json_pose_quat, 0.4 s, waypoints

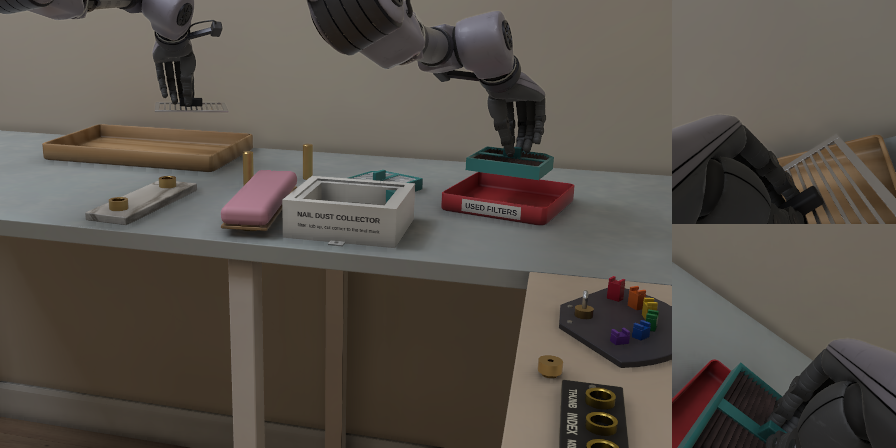R 512 -567 102, 9 -14 -99, 95 -27 13, 2, tips 14 37 124, 21 53 126, 5 55 125, -11 48 122, -28 49 110. L 665 80 127, 11 -2 -99, -89 -44 -9, 5, tips 15 -36 124, 21 -56 127, 5 -57 125, -11 -48 122, -29 -50 109. Base. Camera -905 -646 395, 92 25 -30, 26 -97 1
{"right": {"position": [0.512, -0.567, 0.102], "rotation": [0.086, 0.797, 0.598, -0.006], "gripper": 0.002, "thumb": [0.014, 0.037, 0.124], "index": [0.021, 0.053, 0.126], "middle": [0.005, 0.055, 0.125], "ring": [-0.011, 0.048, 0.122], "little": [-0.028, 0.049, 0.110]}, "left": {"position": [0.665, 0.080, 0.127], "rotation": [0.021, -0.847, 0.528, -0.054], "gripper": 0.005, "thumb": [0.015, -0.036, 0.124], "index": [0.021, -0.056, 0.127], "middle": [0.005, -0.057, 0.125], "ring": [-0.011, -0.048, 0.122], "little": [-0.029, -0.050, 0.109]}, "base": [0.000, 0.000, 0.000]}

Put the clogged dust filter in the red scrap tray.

{"right": {"position": [0.512, -0.567, 0.050], "rotation": [0.088, 0.802, 0.590, -0.014], "gripper": 0.000, "thumb": [0.018, 0.062, 0.113], "index": [0.020, 0.037, 0.119], "middle": [0.005, 0.047, 0.121], "ring": [-0.010, 0.048, 0.122], "little": [-0.029, 0.049, 0.109]}, "left": {"position": [0.666, 0.081, 0.127], "gripper": 0.000, "thumb": [0.020, -0.064, 0.112], "index": [0.019, -0.034, 0.117], "middle": [0.005, -0.046, 0.121], "little": [-0.028, -0.050, 0.109]}}
